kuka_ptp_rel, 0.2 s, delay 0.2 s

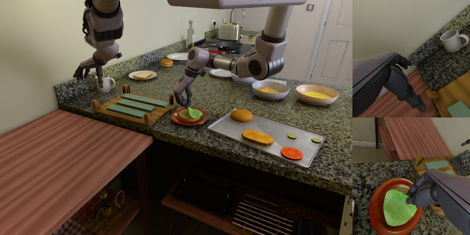R joints 7 9 78 -150 78 108, 424 -183 73, -10 -24 -96, 37 89 -26, 0, tips 14 40 126, 21 52 126, 5 52 126, -11 47 122, -28 49 109. L joints 50 -8 29 133 44 -125, 734 152 163, 18 14 -97, -87 -45 -22, 96, tips 15 12 123, 26 -105 124, 5 -106 125, -16 -106 122, -40 -102 103. Torso joints 743. Base. Camera -383 378 530, 75 -47 -47, -53 -85 -1

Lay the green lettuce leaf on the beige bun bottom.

R: PTP_REL {A1 0.90, A2 -1.12, A3 -2.89, A4 -0.90, A5 -1.87, A6 -0.77}
